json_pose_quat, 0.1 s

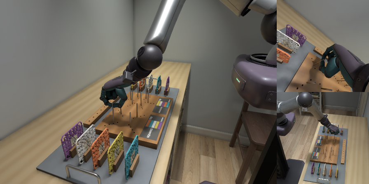R 544 123 108, 10 0 -100, 100 0 10, 0, tips 18 37 106, 20 52 107, 7 45 62, -10 42 56, -22 42 51. Base. Camera 277 588 421, 30 -85 -43, -94 -34 0
{"arm": {"position": [0.544, 0.123, 0.108], "rotation": [0.034, 0.706, 0.706, 0.034], "gripper": 0.000, "thumb": [0.018, 0.037, 0.106], "index": [0.020, 0.052, 0.107], "middle": [0.007, 0.045, 0.062], "ring": [-0.010, 0.042, 0.056], "little": [-0.022, 0.042, 0.051]}, "base": [0.000, 0.000, 0.000]}

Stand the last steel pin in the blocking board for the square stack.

{"arm": {"position": [0.548, 0.117, 0.103], "thumb": [0.018, 0.040, 0.104], "index": [0.020, 0.049, 0.105], "ring": [-0.011, 0.042, 0.056], "little": [-0.021, 0.041, 0.051]}}
